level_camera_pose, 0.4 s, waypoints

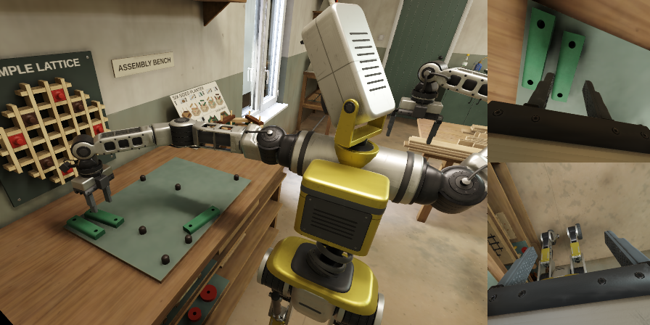R 569 336 808, 0 100 0, 88 0 -47, 110. L -453 557 680, 0 100 1, 36 -1 93, 48. Base. Camera 632, 2 49 87, 100 -3 0
R642584452500600500588500453110 L387639420500600501536499593048 B500500500

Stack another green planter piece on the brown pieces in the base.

R642584453500600500588500453110 L387639420500600500536500593048 B493500501
